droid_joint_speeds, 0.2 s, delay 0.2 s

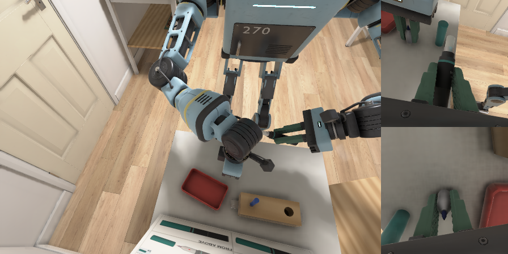R joints 91 16 -66 77 -118 99 -31, 565 -87 20, -1 -1 -100, 100 -10 -1, 17. L joints 74 37 -51 108 -88 63 -39, 476 40 110, 0 -81 -58, -100 0 0, 22. Torso joints 398. Base. Camera 788 -142 614, -51 -15 -85, -18 98 -6

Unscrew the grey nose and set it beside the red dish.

[0.00, 0.00, 0.00, 0.01, 0.00, 0.00, 0.00, 1.00, 0.19, -0.06, -0.12, 0.01, -0.17, 0.22, 0.21, 1.00, -0.001, 0.000, 0.000, 0.00]
